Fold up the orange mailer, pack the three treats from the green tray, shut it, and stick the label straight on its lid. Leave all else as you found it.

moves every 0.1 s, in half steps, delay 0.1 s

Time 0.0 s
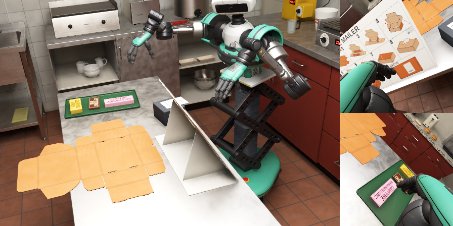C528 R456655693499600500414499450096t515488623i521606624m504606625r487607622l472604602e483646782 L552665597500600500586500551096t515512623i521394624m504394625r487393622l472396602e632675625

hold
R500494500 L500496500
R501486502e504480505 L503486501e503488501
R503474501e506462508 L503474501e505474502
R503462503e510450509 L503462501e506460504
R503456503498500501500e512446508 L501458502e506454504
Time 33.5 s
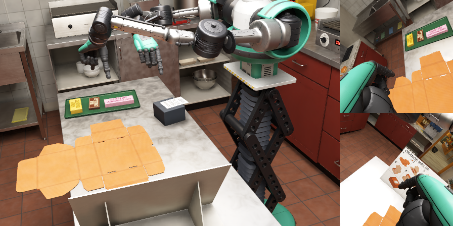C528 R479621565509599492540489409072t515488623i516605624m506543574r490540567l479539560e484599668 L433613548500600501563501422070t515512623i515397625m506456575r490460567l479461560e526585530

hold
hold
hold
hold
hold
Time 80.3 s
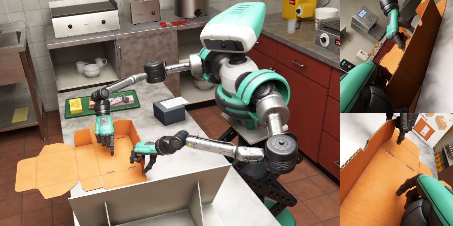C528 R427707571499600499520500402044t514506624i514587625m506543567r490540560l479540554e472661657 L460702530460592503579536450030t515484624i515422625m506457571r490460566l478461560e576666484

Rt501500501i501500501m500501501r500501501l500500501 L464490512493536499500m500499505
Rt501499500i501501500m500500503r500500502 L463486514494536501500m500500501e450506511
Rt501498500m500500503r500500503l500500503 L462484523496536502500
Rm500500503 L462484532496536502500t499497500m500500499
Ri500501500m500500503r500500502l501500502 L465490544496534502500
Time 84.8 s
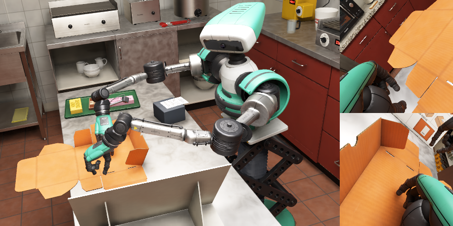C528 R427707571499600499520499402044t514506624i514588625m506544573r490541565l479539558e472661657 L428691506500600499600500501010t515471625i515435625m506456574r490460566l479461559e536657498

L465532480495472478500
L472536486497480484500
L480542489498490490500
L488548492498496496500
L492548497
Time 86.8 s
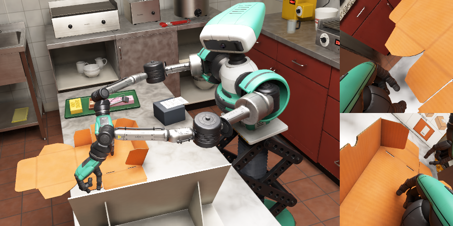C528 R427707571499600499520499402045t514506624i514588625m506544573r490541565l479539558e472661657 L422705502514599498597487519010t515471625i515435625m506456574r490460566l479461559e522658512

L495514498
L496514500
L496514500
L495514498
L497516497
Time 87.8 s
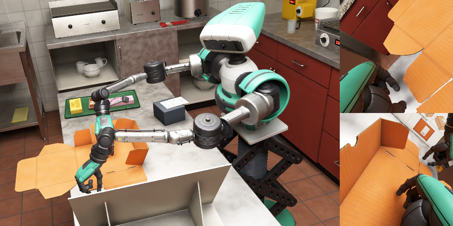C528 R427707571499600499520499402044t514506624i514588625m506544573r490541565l479539558e472661657 L422707502514599498597487519010t515471625i515436625m506456574r490460566l479461559e522659512

hold
L495504502i499499501
L493504505
L492506508
L491506510
L491508510
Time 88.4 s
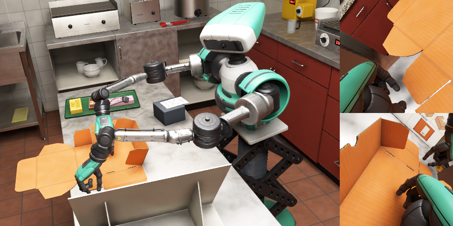C528 R427707571499600499520499402044t514506624i514588625m506544573r490541565l479539558e472661657 L421707503514599498597487519010t515471625i515435626m506457574r490460566l479461559e521659513

L491508510
L492508508
L492508508i500499500
L493508510
L491508510
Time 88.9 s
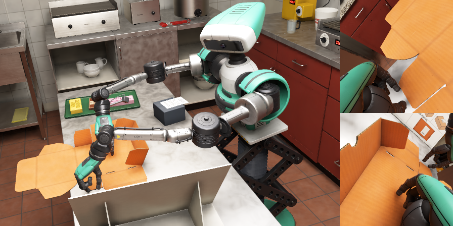C528 R427707571499600499520499402044t514506624i514588625m506544573r490541565l479539558e472661657 L420707506514599497597487519010t515471625i515436626m506457574r490460566l479461559e521659514

L491508510
L495504498i500498500
L497506497
hold
L496506500i500499500
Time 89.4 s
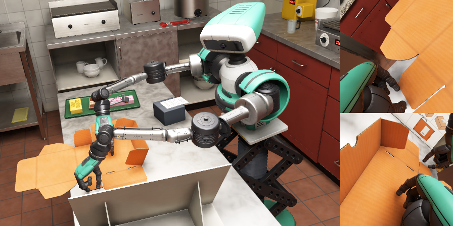C528 R427707571499600499520499402045t514506624i514588625m506544573r490541565l479539558e472661657 L420707506514599497597487519010t515471625i515435625m506456574r490460566l479461559e520659514

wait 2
L495508504
L494508507500500500500
L493506505499502512500
L495504504495506524500
L499502503495508533500
L500500504496508535500
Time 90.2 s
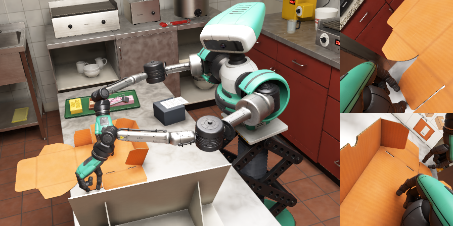C528 R427707571499600499520499402045t514506624i514588625m506544573r490541565l479539558e472661657 L420707506506600495598495518010t515471625i515436625m506456574r490460566l479461559e525661509

L500502504497508532500
L498502505497508532500
L497502503497508534500
L498504505497506532500i500497501
L496506506499496522500
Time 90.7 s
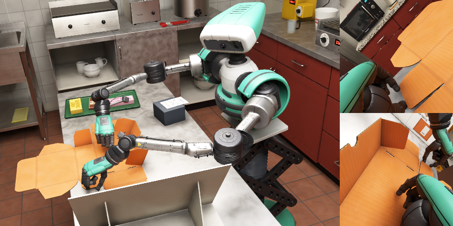C528 R427707571499600499520499402045t514506624i514588625m506544573r490541565l479539558e472661657 L421706506475597492596526512010t515471625i515437625m506457574r490460566l479461559e538666497

L494506507503484512500
L492506508507476506500
L491504508507474506500t501501500e492506508
L492504506507476501500
L493502503509480496500i499500500
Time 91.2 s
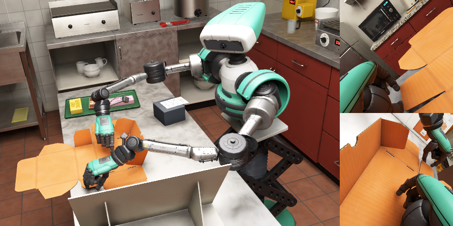C528 R427707571499600499520499402045t514506624i514588625m506544573r490541565l479539558e472661657 L421706507465593489589537526010t512471624i515434626m506457574r490460566l479461559e541670497

L494500501511480495500t505501500
L492498501510482498500t506503500i500499499
L490488502504490505500t507507500i500496499
L487478506499500513500t508508501i500496500
L489474509502512519500t509507501
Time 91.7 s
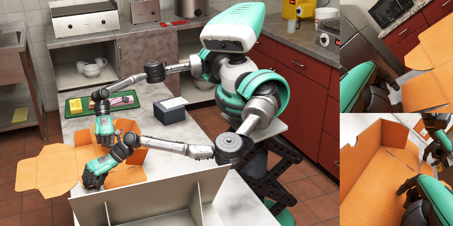C528 R427707571499600499520499402045t514506624i514588625m506544573r490541565l479539558e472661657 L420705507467594490584533542013t511473624i515433625m506457574r490460566l479461559e538670498

L491474515506522519500
L489478520509530516500t509503501
L487480525509534511500t509503501
L486482528506536508500t507502500
L486482528503536507500
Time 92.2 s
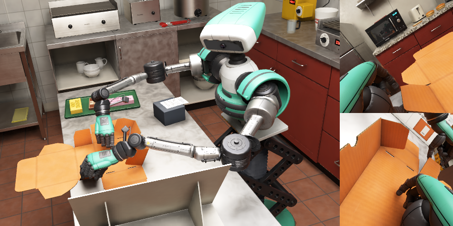C528 R427707571499600499520499402045t514506624i514588625m506544573r490541565l479539558e472661657 L418697511454588503586544526021t518479625i515430626m506457574r490460566l479461559e543670495

L483486531500536504500t501499500e492472497
L482490534495536502500t497498500
L481494537491536500500t494497500
L478498540488536497500
L479500542486536497500
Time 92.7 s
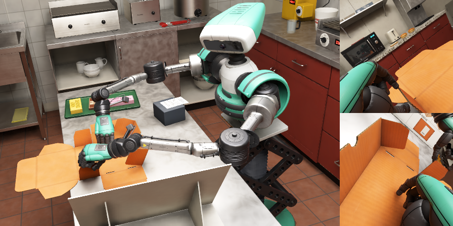C528 R427707571499600499520499402045t514506624i514588625m506544573r490541565l479539558e472661657 L415692520453587516588548497020t518478625i515429626m506457574r490460566l479461559e541664495

L478504545486536497500
L477510547488534497500
L475516552488532497500t500499500
L473528553492524497500
L473540549495514498500
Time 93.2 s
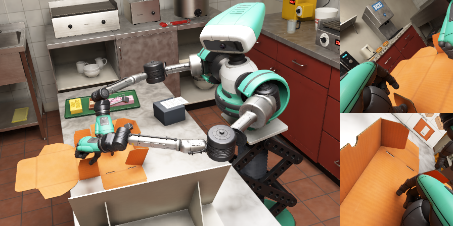C528 R427707571499600499520499402045t514506624i514588625m506544573r490541565l479539558e472661657 L411693532461590519583544464019t515477624i515430626m506457574r490460566l479461559e531665503

L478552540
L483558531
L490542517
L493516505498502501500t501499500
L497504499489510500500e498492501
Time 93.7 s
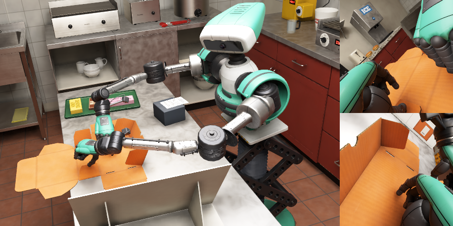C528 R427707571499600499520499402045t514506624i514588625m506544573r490541565l479539558e472661657 L407702542462591519580542458017t513475624i515430626m506457574r490460566l479461559e526670510

L499490494479520503500
L500478489476526504500t502503501
L501476487474526505500
L500482485474526505500
L499486483474526505500
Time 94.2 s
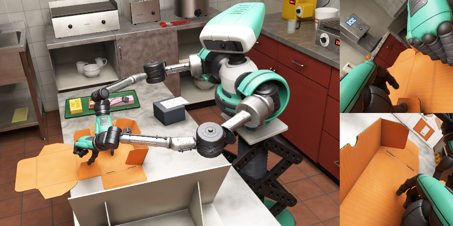C528 R427707571499600499520499402044t514507624i514588625m506544573r490541565l479539558e472661657 L408699540462592509570535438018t516476625i515430626m506457574r490460566l479461559e524666511

L498488481473526503500t500501500
L497494479473526503500
L495496478473526503500
L493502475474526505500t499499500
L494508472474526505500
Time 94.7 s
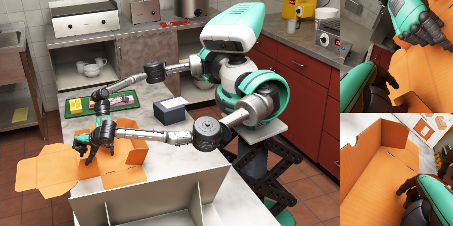C528 R427707571499600499520499402045t514506624i514588625m506544573r490541565l479539558e472661657 L409695535458591496551520416019t516477625i515430626m506457574r490460566l479461559e521662514

L496516471473524503500
L496528471479518503500
L496542471487512501500
L498552470491510500500
L498552475491508500500
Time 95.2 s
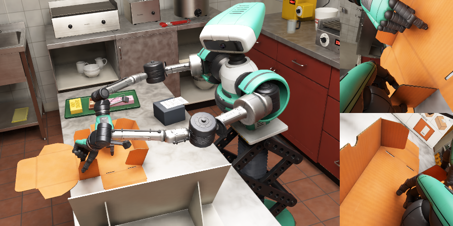C528 R427707571499600499520499402045t514506624i514588625m506544573r490541565l479539558e472661657 L409699527453587487534504406018t515476625i515430626m506457574r490460566l479461559e518661518

L497538484
hold
L495504498500500500500
hold
hold
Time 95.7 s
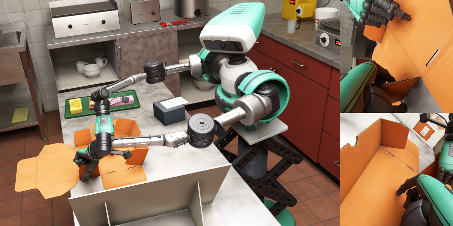C528 R427707571499600499520499402045t514506624i514588625m506544573r490541565l479539558e472661657 L409706524452587485530500405018t515476625i515430626m506457574r490460566l479461559e517663520

L496502500500500500500t500496500i500504500
L496500500t500494500i500506500
Lt500494500i500506500
Lt500494500i500506500
Lt500494500i500506500
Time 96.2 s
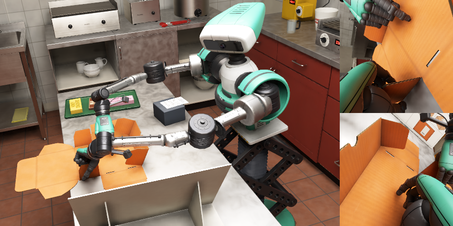C528 R427707571499600499520499402045t514506624i514588625m506544573r490541565l479539558e472661657 L409705524452586485530500405010t515471625i515435626m506457574r490460566l479461559e518663519

Lt500494500i501506500
Lt500494500i501507500
L497502499t500499500i501507500
L503488501t500500499i501507499
L511474504t500494498e519488468
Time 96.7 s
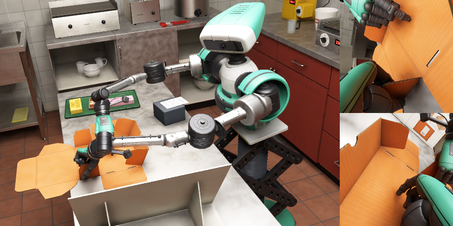C528 R427707571499600499520499402045t514506624i514588625m506544573r490541565l479539558e472661657 L409705524452586485530500405000t515465625i516444626m506456574r490460566l479461559e518663519

L518466505t501484495i502512495m500500498r500500498l500500499
L523468507t503473489i504520489m500500497r500500497l501500497
L526474510t504467484i506527483m500500497
L529476511m500500497r500500497l501499497
L534480513i505526485m500500497r500500497l501500498
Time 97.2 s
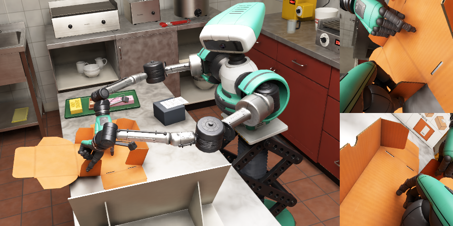C528 R427707571499600499520499402045t515506624i515588626m506544573r490541565l479539558e472661657 L415698525452586484530499405000t515462624i517450624m506456572r490460563l479461557e524661509

L540482515m500500497l500500498
R499536507 L541490515i505525485m500500497r500500497l500500498
R496536506 L540496517m500500497l500500498
L540504517
L538508516t506467484m500500497r500499498l500499498e534500474
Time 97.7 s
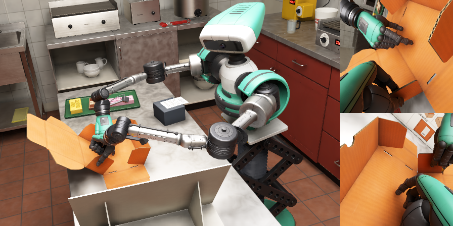C528 R427707571500600499521499402045t515505624i516588626m506544573r490541565l479539558e472661658 L425694528452586484531500405000t514463624i517451624m506455568r490460559l479460554e534662500

L524510509
hold
Lt507470485m500500498r500499499l500499499
hold
hold
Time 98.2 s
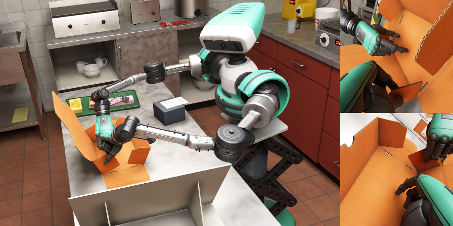C528 R427707571500600499521499402045t515506624i516588626m506544573r490541565l479539558e472661657 L431695530452586485531500405000t513461624i517450624m506455564r490459557l478459551e539662496

L497510503m500500499r499499499
L497516503
L499522503
L498524501
L496526500
R493538505 L493528499
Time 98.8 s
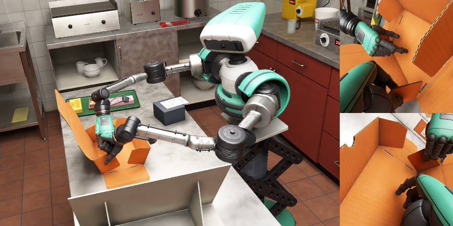C528 R428707571499600499521499402045t514506624i516588626m506544573r490541565l479539558e472662657 L431696531451586485531500405000t513461624i517450624m506455563r490458556l478459551e539662496

hold
Lt508470486r500499499
hold
hold
R499492503502500499500i499502500r500500501 L493528499
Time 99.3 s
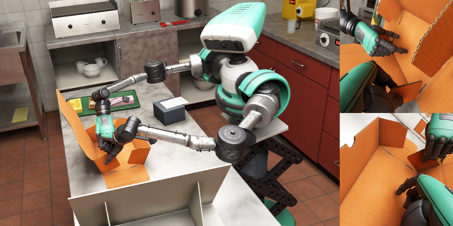C528 R428707571499600499521499402045t514506624i516588626m506544573r490541565l479539558e472662657 L431696531451586485531501405000t513461624i517450624m506455563r490457556l478459551e539663496

R505476507500502500500m500500501l500500501 L493530499
R506452508498516501500t500494500i500505500 L495532498t505469485
R504440514500530500500t500488500i500511499m500500501 L498530496
R501428513501538497500t500486499i500515498e501458543
R499432512501540497500t500489499e503454538
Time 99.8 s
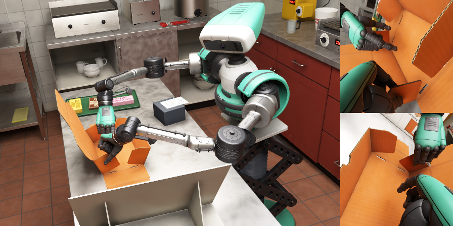C528 R430696574499600499507499400060t515496624i515598625m506544574r490541565l479539559e472658664 L431696531451586485531501405000t513461624i517449624m506455563r490457556l478459551e539663496

R500438515501538497500
R501448522497532499500i501500500 L497532497
R501466532489510500500
R501482543480486500500
R501496552475474502500
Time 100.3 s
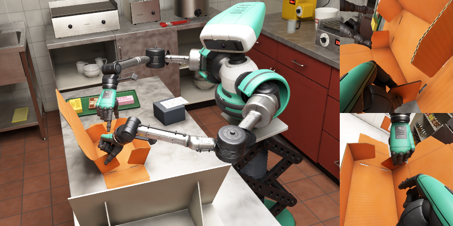C528 R431682580499600494485494401071t515488623i515605624m506544574r490541565l479539559e473650676 L431696531451586485530501405000t513461624i517449624m506455563r490457556l478459551e539662496

R498504555473470503500
R499506557473470503500
R501506556474470500500
R500504555474472500500e520526541
R498506551477474502500
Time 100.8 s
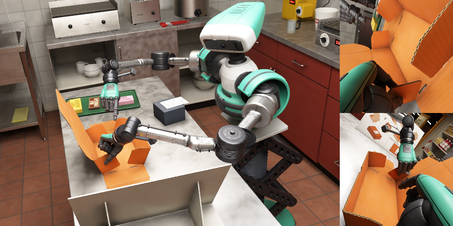C528 R433681594500595470511470405072t515488623i515605624m506544574r490541566l479539559e478660691 L431696531451586485531501405000t513461624i517449624m506455563r490457556l478459551e539662496

R497504532485484500500
R496504511
R497504497499498498500
hold
hold
